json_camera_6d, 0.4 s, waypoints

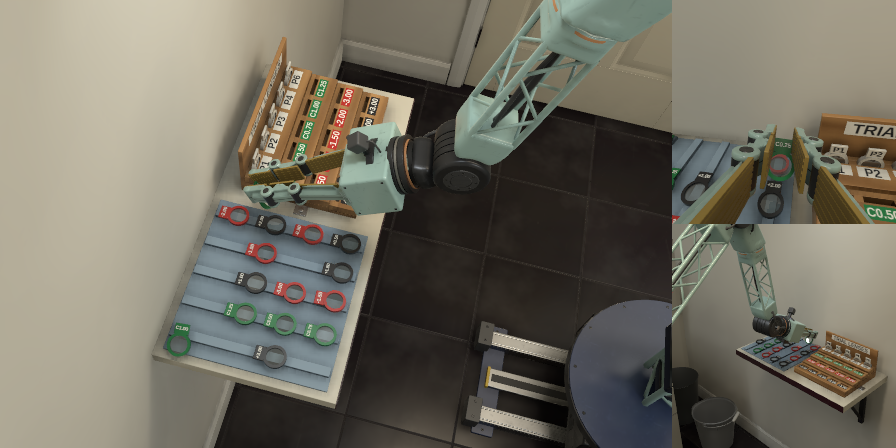R -121 -65 1223, -91 10 40, 17 -80 58, 22. Base. Camera 1146, 6 -48 -87
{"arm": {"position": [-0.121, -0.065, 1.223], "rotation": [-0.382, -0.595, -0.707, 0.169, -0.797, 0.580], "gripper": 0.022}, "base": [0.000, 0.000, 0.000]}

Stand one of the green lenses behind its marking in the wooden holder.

{"arm": {"position": [-0.095, -0.105, 1.250], "rotation": [-0.108, -0.550, -0.828, 0.217, -0.826, 0.520], "gripper": 0.013}, "base": [0.000, 0.000, 0.001]}
